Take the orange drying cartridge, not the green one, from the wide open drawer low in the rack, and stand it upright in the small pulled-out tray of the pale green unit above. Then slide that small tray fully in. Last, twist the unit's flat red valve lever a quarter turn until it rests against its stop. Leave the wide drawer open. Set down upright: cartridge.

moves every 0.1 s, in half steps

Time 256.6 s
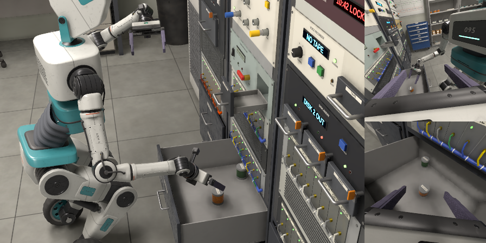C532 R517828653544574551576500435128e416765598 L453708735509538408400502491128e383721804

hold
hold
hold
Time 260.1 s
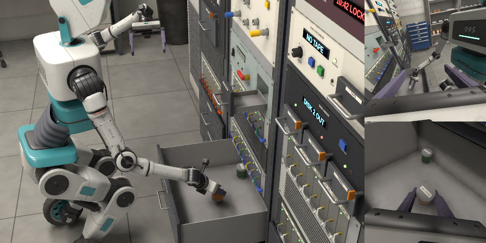C532 R526849665543574552577500436054e433766616 L453708735509538408400502491128e383721804

R492400500500502500500e459502451
R496392501502506500500e465502460
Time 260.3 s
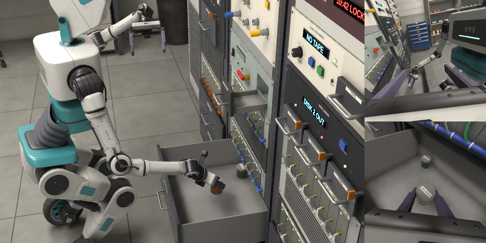C532 R525838665544574551576499435054e428766611 L453708735509538408400502491128e383721804

R499390504502510500500e472502475
R505390505502516500500e480502490
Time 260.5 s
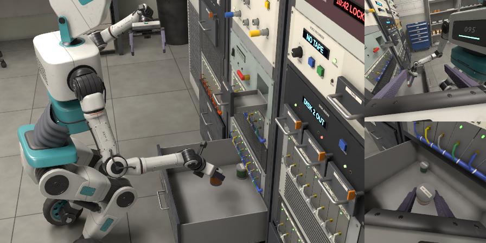C532 R525826665546574549573499432054e424767608 L453708735509538408400502491128e383721804

R509390504502520500500e488504502 L500500500
R511392506502522500500e497506513
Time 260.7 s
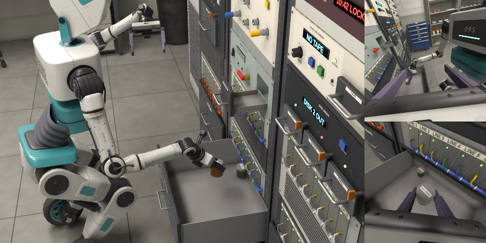C532 R526817665549574546569500427054e423767608 L453708735509538408400502491128e383721804

R511394506502522500500e504506520
R513392505502524500500
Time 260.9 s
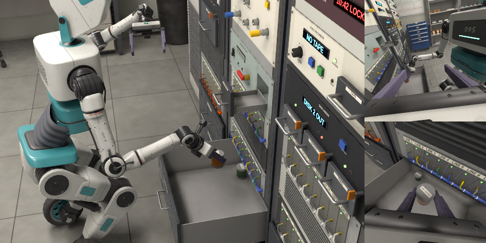C532 R527805666553574542562500422054e423768610 L453708735509538408400502491128e383721804

R511392506500524500500
R511392504500524500500
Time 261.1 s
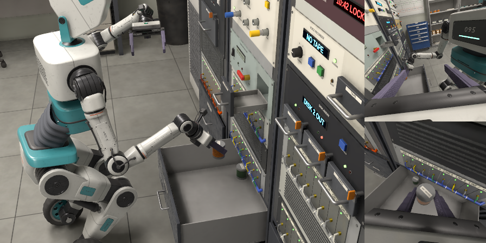C532 R529790666558574535552500415054e425768613 L453708735509538408400502491128e383721804

R511392504500524500500e545490521
R511392506500522500500e565476497
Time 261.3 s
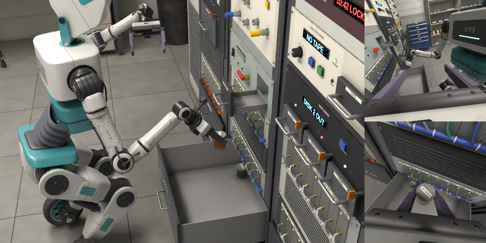C532 R530778667561574530544500410054e430767615 L453708735509538408400502491128e383721804

R511394504500522500500e579460477
R509394502502522500500e588450473
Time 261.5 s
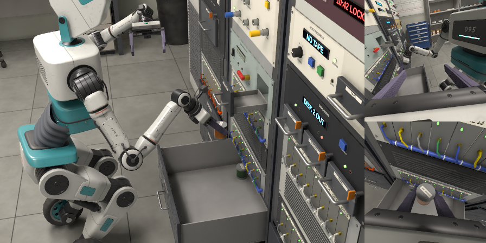C532 R531769667562574526538499408054e439763613 L453708735509538408400502491128e383721804

R509394504502522500500e592440479
R509394504500518500500e593428485
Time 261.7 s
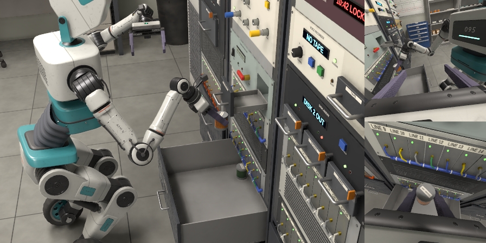C532 R532755668565573519528500404054e449756611 L453708735509538408400502491128e383721804

R509392502500514500500e589418487
R506394501502512500500e580412489
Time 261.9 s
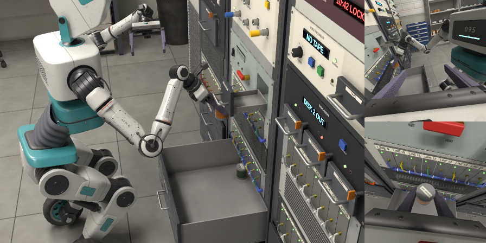C532 R533743668566573515523499403054e459747610 L453708735509538408400502491128e383721804

R507394503502510500500e572406493
R507392503500506500500e564400495
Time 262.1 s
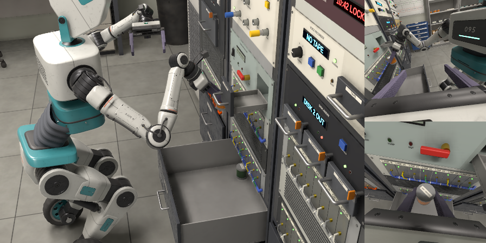C532 R533734668567573514520500402054e467737609 L453708735509538408400502491128e383721804

R506392501e554400495
R506392501e543396493
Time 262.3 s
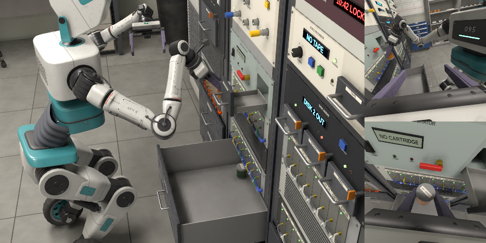C532 R534722668567574512519499402054e474726608 L453708735509538408400502491128e383721804

R506392501502500500500e535394493
R509392494e525396491
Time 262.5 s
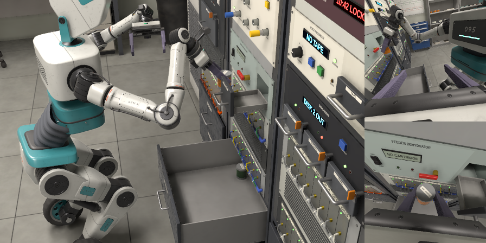C532 R535708668566574512519500402054e478714608 L453708735509538408400502491128e383721804

R512394481e513398485
R520408459e496414462
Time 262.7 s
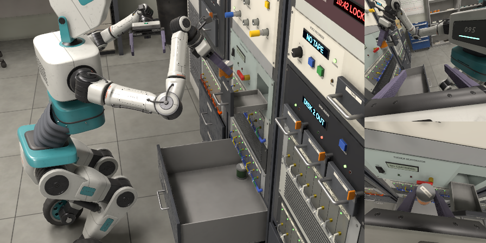C532 R536697665566574512519500402054e479703606 L453708735509538408400502491128e383721804

R529428435e484428444
R535458415e471456432 Le498500502
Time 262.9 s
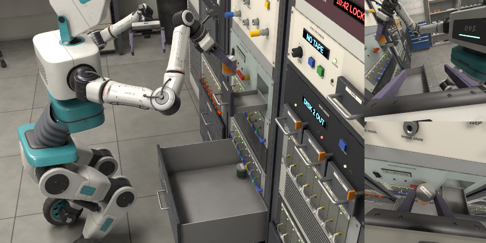C532 R540690657566574513519500402054e477694600 L453708735509538408400502491128e383720804

R537484404e468484435
R537500402
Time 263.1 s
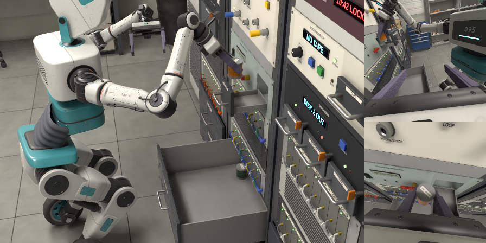C532 R544689646566574513519500402054e474693593 L453708735509538408400502491128e383721804

R535506403
R532510411
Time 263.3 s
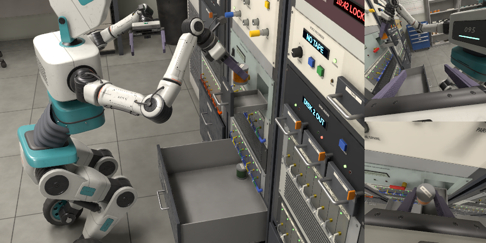C532 R547690638566574514520500402054e470694586 L453708735509538408400502491128e383721804

R527510425
R518506449
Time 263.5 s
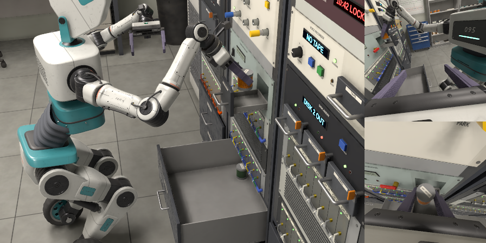C532 R551691628566574513519500402054e467694582 L453708735509538408400502491128e383721804

R508502472
R504500489
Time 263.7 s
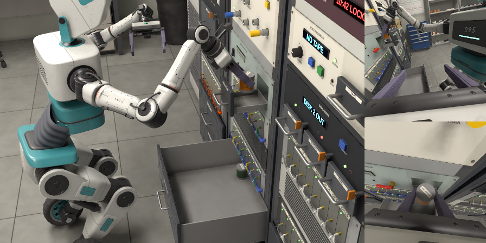C532 R551692625567573513519500402054e466694581 L453708735509538408400502491128e383721804

hold
hold
hold
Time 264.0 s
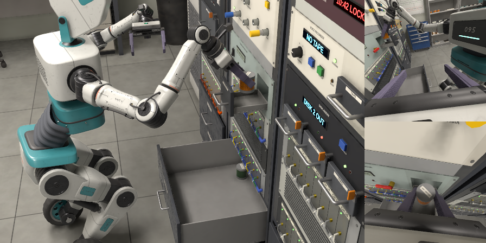C532 R552692625567573513519500402054e466694581 L453708735509538408400502491128e383721804

hold
hold
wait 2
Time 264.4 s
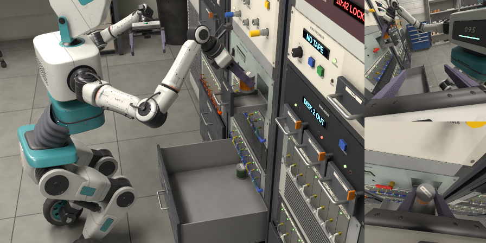C532 R552692626567573513519500402054e466694581 L453708735509538408400502491128e383721804

R502516502
R505534503
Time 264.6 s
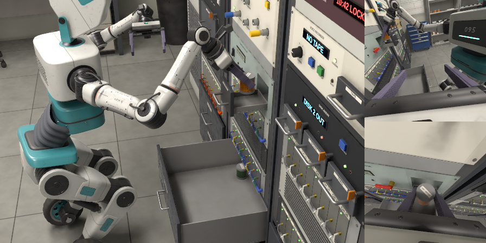C532 R552694626567573513519500402054e466695581 L453708735509538408400502491128e383721804

R509542502
R509542502
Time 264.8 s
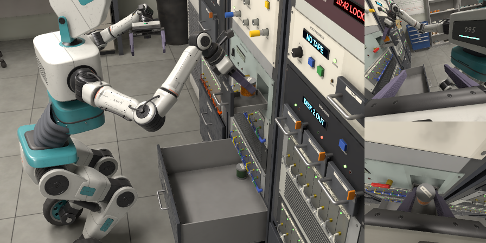C532 R553699626567573513519500402054e464696579 L453708735509538408400502491128e383721804

R509538502
R511532502
